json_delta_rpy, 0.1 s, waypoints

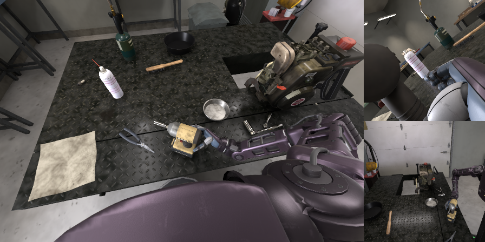R 313 -103 116, -2 100 -7, 99 3 10, 81, tips 12 -11 103, 18 88 105, 3 90 105, -11 90 102, -24 88 86. Base. Head -12 60. Camera 115 -17 637, 49 -10 -87, -21 -98 0

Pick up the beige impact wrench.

{"arm": {"position": {"x": 0.7, "y": 37.5, "z": 1.4}, "rotation": {"roll": -0.5, "pitch": 0.1, "yaw": -0.1}, "thumb": {"thumb_x": 0.1, "thumb_y": -0.1, "thumb_z": 0.3}, "index": {"index_x": 0.1, "index_y": 1.9, "index_z": 0.0}, "middle": {"middle_x": -0.1, "middle_y": 0.1, "middle_z": 0.2}, "ring": {"ring_x": 0.1, "ring_y": 0.0, "ring_z": 0.0}, "little": {"little_x": -0.2, "little_y": -0.2, "little_z": -0.2}}, "base": {"forward": 0.1, "left": 0.1, "turn_left": 0.0}, "head": {"pan": -0.2, "tilt": -0.2}}
